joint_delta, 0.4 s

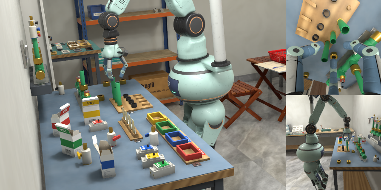R joints -14 21 118 -2 37 14, 411 98 137, 0 0 -100, 100 2 0, 48, tips 0 -32 147, 28 16 146, -28 17 147. Torso joints 319. Base. Camera 714 1767 574, -24 -92 -30, -96 27 -8

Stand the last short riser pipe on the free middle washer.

R498510508499481497501i500500500m500500500
